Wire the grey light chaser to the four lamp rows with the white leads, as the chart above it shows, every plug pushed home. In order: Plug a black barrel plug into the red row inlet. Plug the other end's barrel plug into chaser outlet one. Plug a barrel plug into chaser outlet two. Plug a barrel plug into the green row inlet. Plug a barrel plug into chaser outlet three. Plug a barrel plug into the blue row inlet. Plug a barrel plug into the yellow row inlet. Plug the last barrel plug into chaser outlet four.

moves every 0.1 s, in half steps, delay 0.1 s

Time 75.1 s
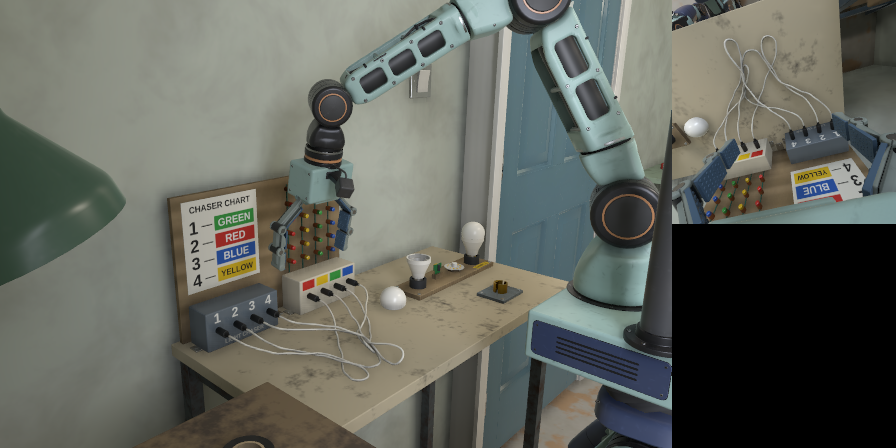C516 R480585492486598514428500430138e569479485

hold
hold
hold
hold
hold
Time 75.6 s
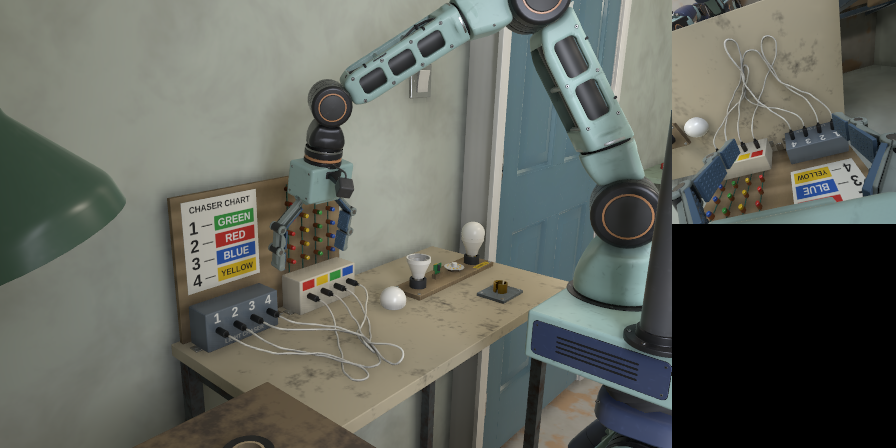C516 R480586492487598514428500430138e569479485

done
